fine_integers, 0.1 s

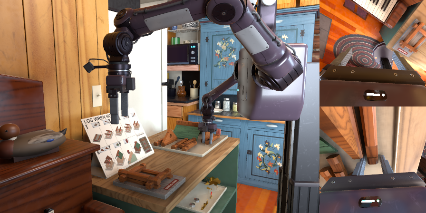R 207 -610 26, 0 0 -100, -88 47 0, 40. L 552 306 362, 0 0 -100, 0 -100 0, 110. Base. Camera 367 1043 499, 9 -99 -14, -100 -9 -1
20674,-60986,2586,16145,-26940,9,3967,55226,30638,36196,-31407,4,13,11000,0,0,0

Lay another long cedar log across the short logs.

20678,-61023,2596,16141,-26934,-20,0,55249,30621,36187,-31413,4,26,11000,1,2,3
